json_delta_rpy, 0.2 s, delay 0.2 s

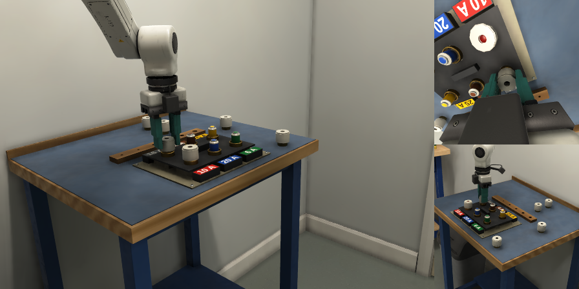R 646 -76 61, 0 0 -100, 72 69 0, 34. Base. Camera 334 826 373, 20 -93 -32, -98 -20 -3

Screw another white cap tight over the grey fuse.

{"arm": {"position": {"x": 0.2, "y": 0.3, "z": -0.5}, "grip": 0.52}}
